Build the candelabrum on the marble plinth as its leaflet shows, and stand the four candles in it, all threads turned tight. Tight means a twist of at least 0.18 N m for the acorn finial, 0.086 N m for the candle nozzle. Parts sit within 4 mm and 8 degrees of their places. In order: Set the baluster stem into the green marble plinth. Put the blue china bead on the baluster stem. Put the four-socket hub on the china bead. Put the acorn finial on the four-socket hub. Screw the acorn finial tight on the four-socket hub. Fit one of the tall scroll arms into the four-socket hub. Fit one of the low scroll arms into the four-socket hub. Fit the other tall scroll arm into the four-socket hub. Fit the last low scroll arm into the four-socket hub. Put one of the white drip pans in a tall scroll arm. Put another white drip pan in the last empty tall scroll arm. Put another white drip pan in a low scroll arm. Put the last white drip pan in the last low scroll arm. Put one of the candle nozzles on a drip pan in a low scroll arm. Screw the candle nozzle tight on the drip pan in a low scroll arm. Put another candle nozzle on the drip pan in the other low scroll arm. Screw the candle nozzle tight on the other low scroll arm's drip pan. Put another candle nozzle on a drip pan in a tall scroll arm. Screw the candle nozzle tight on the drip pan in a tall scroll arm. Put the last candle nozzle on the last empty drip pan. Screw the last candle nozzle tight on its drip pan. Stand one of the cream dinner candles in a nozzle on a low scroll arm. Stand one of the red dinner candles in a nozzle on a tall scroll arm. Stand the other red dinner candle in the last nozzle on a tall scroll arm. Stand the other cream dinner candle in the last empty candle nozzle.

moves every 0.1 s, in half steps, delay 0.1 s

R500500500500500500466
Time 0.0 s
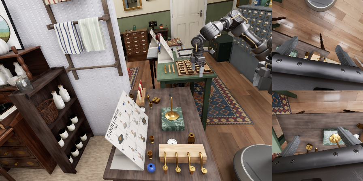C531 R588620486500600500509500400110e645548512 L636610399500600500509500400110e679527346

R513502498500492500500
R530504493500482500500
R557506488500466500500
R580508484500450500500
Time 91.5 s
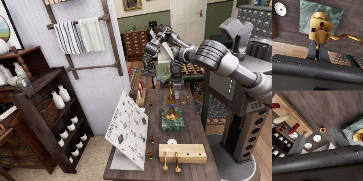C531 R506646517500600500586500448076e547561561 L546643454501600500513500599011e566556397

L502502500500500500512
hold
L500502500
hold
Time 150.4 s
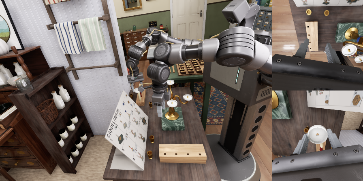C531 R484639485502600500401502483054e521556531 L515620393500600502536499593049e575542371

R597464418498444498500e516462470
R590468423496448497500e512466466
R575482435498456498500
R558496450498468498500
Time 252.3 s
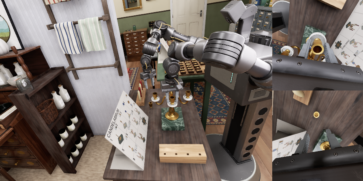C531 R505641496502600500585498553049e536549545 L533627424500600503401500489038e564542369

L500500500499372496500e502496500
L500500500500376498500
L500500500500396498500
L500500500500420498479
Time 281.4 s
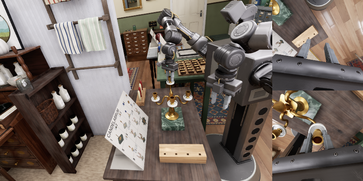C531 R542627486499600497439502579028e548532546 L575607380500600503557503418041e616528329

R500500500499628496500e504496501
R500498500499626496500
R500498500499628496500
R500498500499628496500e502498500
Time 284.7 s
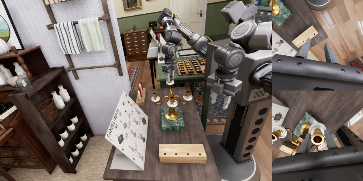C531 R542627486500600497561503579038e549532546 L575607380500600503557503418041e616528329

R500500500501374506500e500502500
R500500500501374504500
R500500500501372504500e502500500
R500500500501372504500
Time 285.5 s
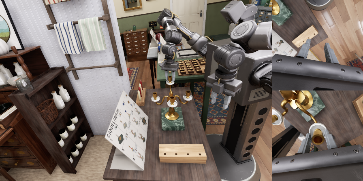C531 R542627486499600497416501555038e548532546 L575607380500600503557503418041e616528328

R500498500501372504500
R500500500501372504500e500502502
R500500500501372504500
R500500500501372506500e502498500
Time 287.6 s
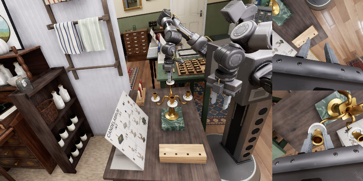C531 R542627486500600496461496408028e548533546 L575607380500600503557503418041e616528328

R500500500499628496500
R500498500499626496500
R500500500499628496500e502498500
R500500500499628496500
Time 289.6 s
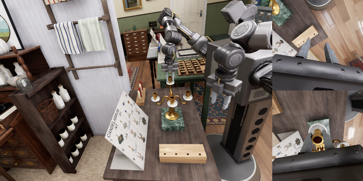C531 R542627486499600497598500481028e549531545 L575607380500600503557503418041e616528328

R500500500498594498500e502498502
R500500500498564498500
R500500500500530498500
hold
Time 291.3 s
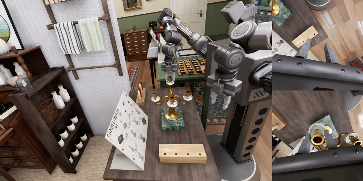C531 R542627486499600497595499468038e549531546 L575607380500600503557503418041e616528329

R500500500501380504500
R500500500501380504500e500498500
R500500500499380504500
R500500500499382504500e502500500
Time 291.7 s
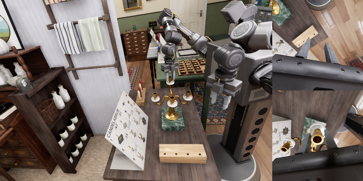C531 R542627486499600497588502548038e548532546 L575607380500600503557503418041e616528328

R500500500501398504500
R500500500501424504500
R500498500500456502500
R500500500
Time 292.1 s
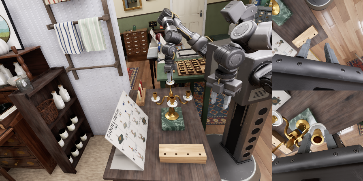C531 R542627486499600497536503593038e548532546 L575607380500600503557503418041e616528329

hold
R500500500500500500479
hold
hold
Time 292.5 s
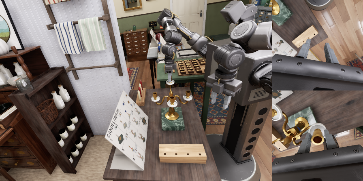C531 R542627486499600496529504596038e548532546 L575607380500600503557503418041e616528329

hold
hold
hold
R500500500500506500500
R500500500500530500500
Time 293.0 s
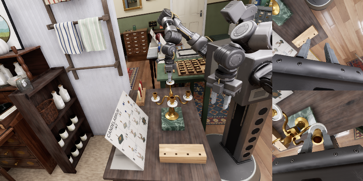C531 R542627486499600496529504596028e548532546 L575607380500600503557503418041e616528329

R500500500500558498500
R500500500499588496500e503496496
R502500500499606496500
R502500500499616496500
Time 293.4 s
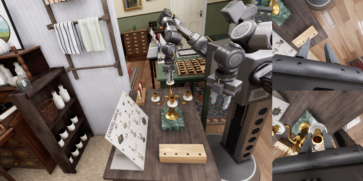C531 R542627486499600496568503573028e548532546 L575607380500600503557503418041e616528328

R500500500501612496500e502498498
R500500500501596496500
R500500500498578498500
R500500500498558498500
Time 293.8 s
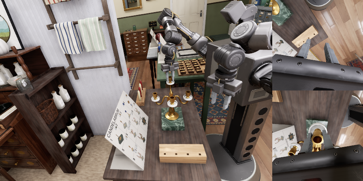C531 R542627486499600497599501511028e549532546 L575607380500600503557503418041e616528329

R500500500500546498500
R500500500500542498500e500496498
R500500500500542498500
R500500500500542498500
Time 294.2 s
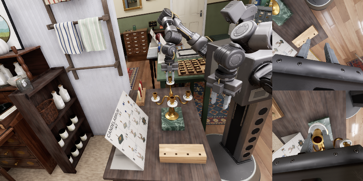C531 R542628486499600497598500478028e549532546 L575607380500600503557503418041e616528329

R500500500498538498500
R500500500498524500500
R500500500500512500500
hold
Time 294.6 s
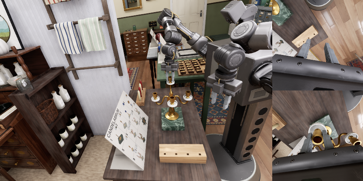C531 R542628486500600496591499458028e548532546 L575607380500600503557503418041e616528329

hold
hold
R498500502500500502513
hold
hold
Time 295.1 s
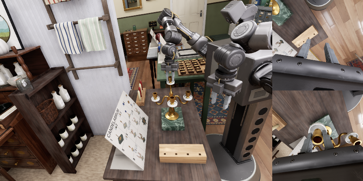C531 R542627486500600497591499458028e548532546 L575607380500600503557503418041e616528328

hold
hold
hold
R500500500
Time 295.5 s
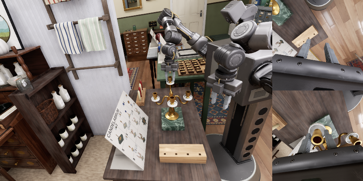C531 R542627486500600497591499458041e548532546 L575607380500600503557503418041e616528328

hold
R502490500
R502470500
R501448506e536472517
R503432517500502500500e548466527
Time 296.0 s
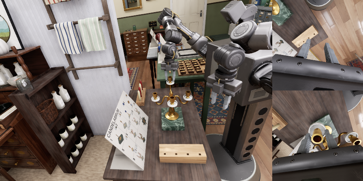C531 R542626486499600497591499458041e550531547 L575607380500600503557503418041e616528328

R510444545e549478552
R520476581500504500500e544502581
R512514610502506498500e534528602
R494534621502508498500e519556605
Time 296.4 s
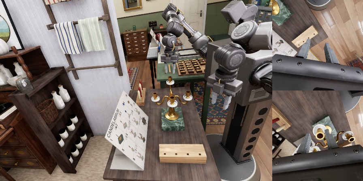C531 R544615494499600497590499456041e559527557 L575607379500600503557503418041e616528328

R465544613502508498500e501574594
R437548600502508498500
R413550584502508500500
R401550573504508501500
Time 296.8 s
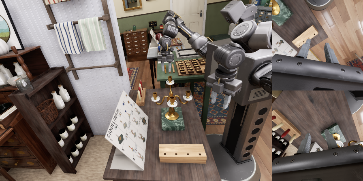C531 R538623517500600497587498451041e561540575 L575607380500600503557503418041e616528328

R394550566504508501500
R391548561504508501500e467532492
R388548556504508503500e463528481
R386548554504508503500e458526472
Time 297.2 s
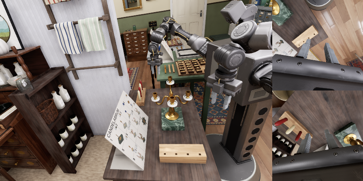C531 R518633530501600498585498447041e555549578 L575607380500600503557503418041e616528328

R385548552502508502500e453528467
R385548552502506502500e448538464
R396548548502506502500e446548463
R415548539
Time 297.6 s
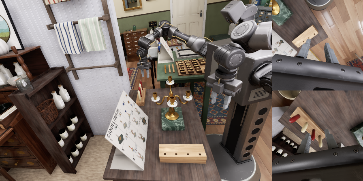C531 R496642541501600499582499442041e547555572 L575607380500600503557503418041e616528328

R442546526502504502500
R471544513e476540489
R489534502e487536502
hold
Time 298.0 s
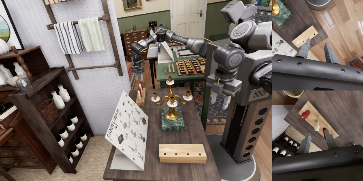C531 R484651546500600499580499440041e539563567 L575607380500600503557503418041e616528329

hold
hold
hold
R500512500502500500500
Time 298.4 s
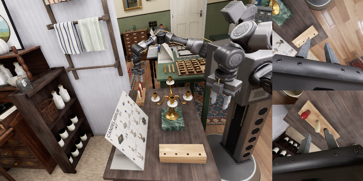C531 R483653546500600499580500440041e539566568 L575607380500600503557503418041e616528329

R500526500
R500540500
R498544500
R500548502
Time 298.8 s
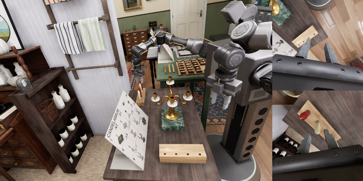C531 R483657546499600500580501440041e538568568 L575607380500600503557503418041e616528329

R500550500e491540504
R500546500e489542502
R500538500500500500468e494528501
R500522500e496514499
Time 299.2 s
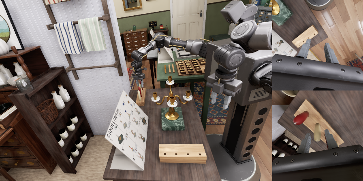C531 R483667546500600501580500440041e536576568 L575607380500600503557503418041e616528328

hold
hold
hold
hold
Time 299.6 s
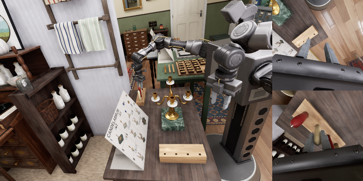C531 R483670546500600501580501440019e536577568 L575607380500600503557503418041e616528328

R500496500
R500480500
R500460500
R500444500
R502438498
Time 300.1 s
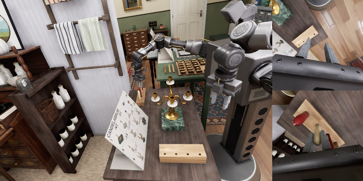C531 R483668546500600500580501440020e536575569 L575607380500600503557503418041e616528328

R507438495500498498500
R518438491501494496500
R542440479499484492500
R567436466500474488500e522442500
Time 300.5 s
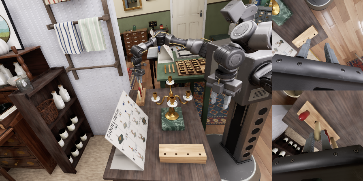C531 R484656546500600500581500441019e538569569 L575607380500600503557503418041e616528328

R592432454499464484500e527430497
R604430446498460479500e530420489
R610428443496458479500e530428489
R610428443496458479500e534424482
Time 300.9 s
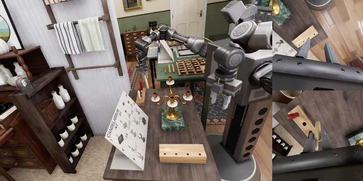C531 R501641537510600501592491461019e544556569 L575607380500600503557503418041e616528329

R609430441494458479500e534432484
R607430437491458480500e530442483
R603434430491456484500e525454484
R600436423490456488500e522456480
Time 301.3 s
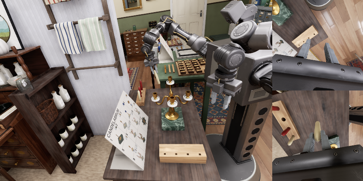C531 R522627526522597502597478489019e550543566 L575607380500600503557503418041e616528329

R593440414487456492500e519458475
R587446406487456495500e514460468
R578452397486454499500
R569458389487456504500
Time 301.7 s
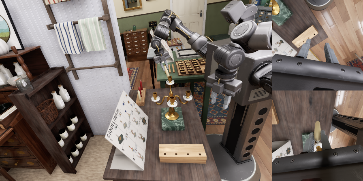C531 R541615510526596503594474520019e554534562 L575607380500600503557503418041e616528329

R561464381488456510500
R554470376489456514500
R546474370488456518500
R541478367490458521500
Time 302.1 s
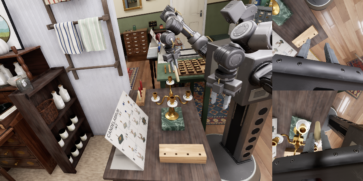C531 R552608490521598503587480546019e554527548 L575607380500600503557503418041e616528329

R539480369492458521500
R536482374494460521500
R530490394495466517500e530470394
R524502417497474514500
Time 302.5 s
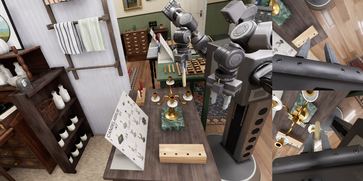C531 R561604462504600502569496572019e556520525 L575607380500600503557503418041e616528329

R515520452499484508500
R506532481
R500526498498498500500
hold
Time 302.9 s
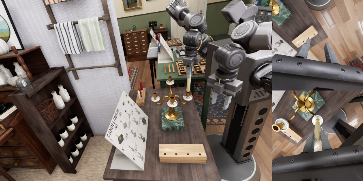C531 R564607451497600501560501580019e559518512 L575607379500600503557503418041e616528329

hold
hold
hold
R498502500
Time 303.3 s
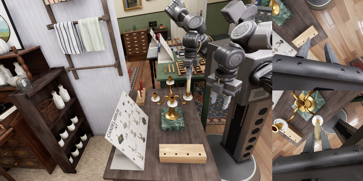C531 R564608451497600501560501580019e558519512 L575607380500600503557503418041e616528329

R498506502
R498510502
R500512500
R500512500
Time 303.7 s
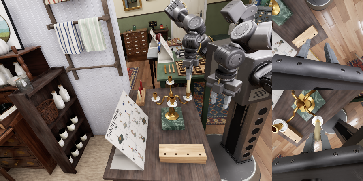C531 R564609451497600501560501580019e557519512 L575607380500600503557503418041e616528328

R500510500
R498510500
R498510500
R500510502
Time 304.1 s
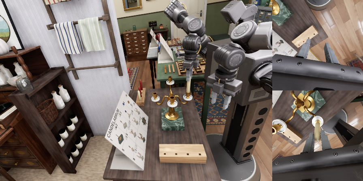C531 R564611451497600501560501580019e556520511 L575607380500600503557503418041e616528328

hold
hold
hold
R500498500500500500513
hold
